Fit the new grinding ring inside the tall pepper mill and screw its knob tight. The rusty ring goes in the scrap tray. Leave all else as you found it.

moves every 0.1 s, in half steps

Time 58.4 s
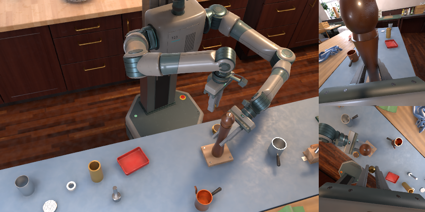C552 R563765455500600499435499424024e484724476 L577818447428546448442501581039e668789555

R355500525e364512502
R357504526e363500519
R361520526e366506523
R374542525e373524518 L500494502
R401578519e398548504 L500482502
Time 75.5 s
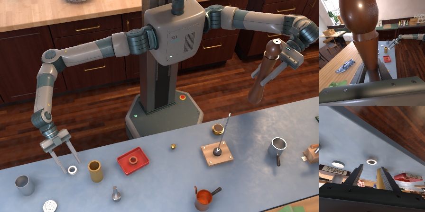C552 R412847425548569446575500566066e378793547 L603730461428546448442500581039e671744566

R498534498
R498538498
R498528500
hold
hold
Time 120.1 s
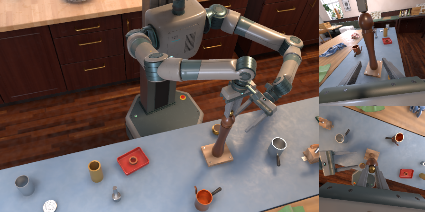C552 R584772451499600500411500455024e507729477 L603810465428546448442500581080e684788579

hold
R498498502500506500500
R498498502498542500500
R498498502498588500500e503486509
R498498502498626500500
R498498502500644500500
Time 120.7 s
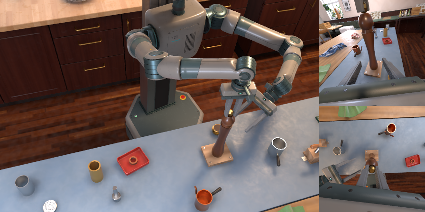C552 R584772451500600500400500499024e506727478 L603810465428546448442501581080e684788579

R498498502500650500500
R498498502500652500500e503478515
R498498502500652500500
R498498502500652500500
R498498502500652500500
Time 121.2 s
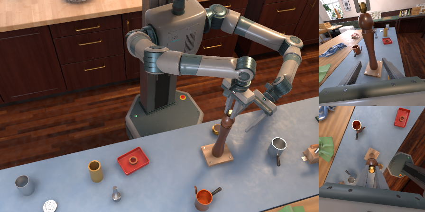C552 R584772451500600501448500586024e506722481 L603810465428546448442501581080e684788579

R498498502500652500500
R498498502500652500500e509476518
R498498502500652500500
R498498502500652500500
R498498502500652500500
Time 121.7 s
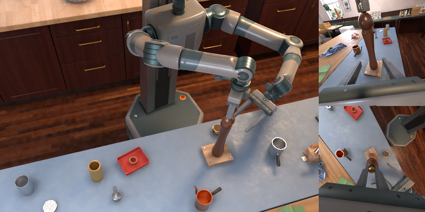C552 R584772451501600500548499588024e505717484 L603810465428546448442501581080e684788579

R498498502500652500500e514474523
R498498502500652500500
R498498502500654500500
R498498502500654500500
R498498502500652500500e521474528
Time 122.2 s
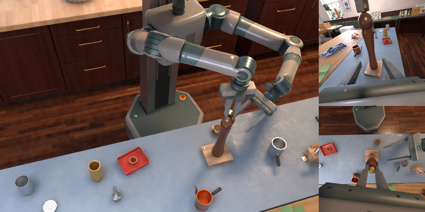C552 R584772452500600500600500503024e507711489 L603810465428546448442500582080e684788579

R498498502500652500500
R498498502500652500500
R498498502500652500500
R498498502500654500500
R498498502500650500500e531476534
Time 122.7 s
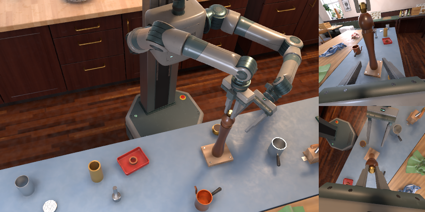C552 R584772452500600500554500416025e510706495 L604810465428546448442500581080e684788579

R498498502500612500500
R496498501500568500500
hold
hold
hold
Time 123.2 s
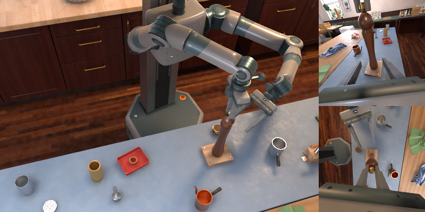C552 R584772452500600500518500402024e512702499 L604810465428546448442500581080e684788579

hold
R496498501500502500526
hold
hold
hold
R498492502
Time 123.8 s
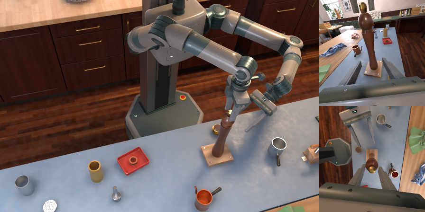C552 R584772452500600500517500401050e512702499 L603810465428546448442501581080e684788579

R498482502e504514489
R497460504500500500540e499516484
R492436509500500500540e493516481
R482424523500500500520e478506484
R465432551e454488496
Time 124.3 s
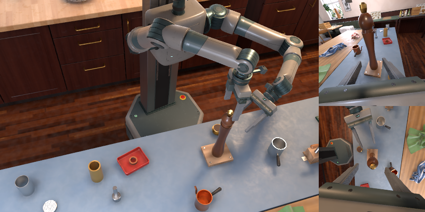C552 R583763453500600500517500401100e510703497 L604810465428546448442500581080e684788579

R448448574
R435462594
R431472602
R431478604
R439482591
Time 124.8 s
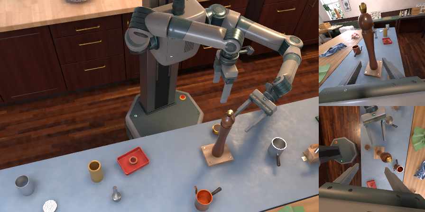C552 R571756471500600499517499401100e493695502 L603810466428546448442501582080e684788579

R453486571
R467490547
hold
R492498513
hold
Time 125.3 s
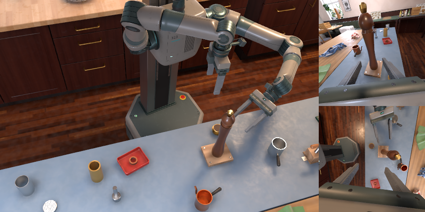C552 R566754478500600500517500401100e485691506 L603810465428546448442500581080e684788579

R497498504
hold
hold
hold
hold
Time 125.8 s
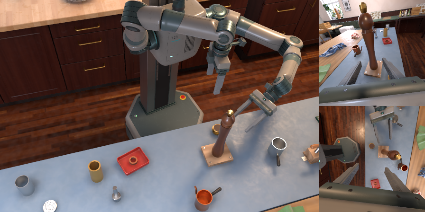C552 R566754479500600500517500401100e485691506 L603810465428546448442501581080e684788579

hold
hold
hold
hold
hold
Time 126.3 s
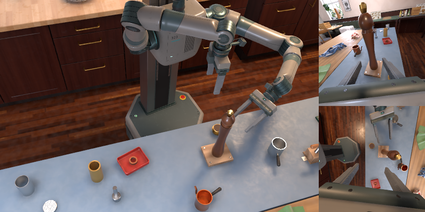C552 R566754479500600500517500401100e485691506 L603810465428546448442501581080e684788579

done
